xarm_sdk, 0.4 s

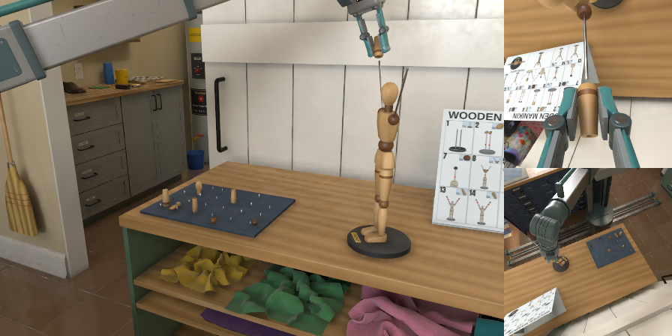R 804 -655 429, 8 -30 -95, 15 94 -29, 19. Base. Camera -230 -880 474, 84 45 -30, 46 -89 -2
arm.set_servo_cartesian([803.9, -654.9, 428.7, -163.1, 7.0, 172.8])
arm.set_gripper_position(167)
base.move(0.0, 0.0, 0.0)

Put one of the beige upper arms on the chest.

arm.set_servo_cartesian([798.6, -658.7, 416.7, -163.1, 7.5, 173.4])
arm.set_gripper_position(0)
base.move(0.0, -0.1, 0.0)
